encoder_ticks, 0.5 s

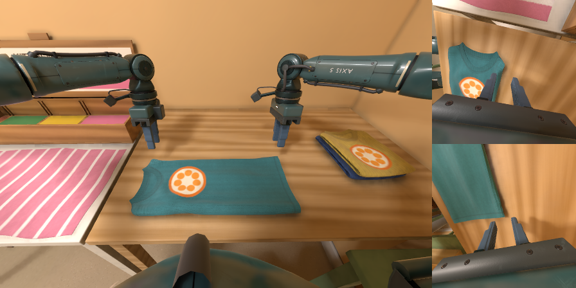R joints 110 41 -114 83 -65 91 -48, 483 -245 74, -23 2 -97, 97 -8 -23, 32. L joints 107 23 -112 71 118 -92 -52, 511 147 75, -23 2 -97, 97 -8 -24, 33. Torso joints 246. Base. Head -6 41. Camera 113 -8 401, 75 -7 -66, -10 -100 0
3296,2511,751,2995,1312,3086,1506,32,3261,2314,775,2861,3392,1006,1461,33,246,0,0,2048,1983,2518

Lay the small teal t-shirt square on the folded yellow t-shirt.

3376,2585,767,3147,1252,3051,1591,45,3340,2391,789,3028,3341,1073,1549,45,246,0,0,2048,1983,2519
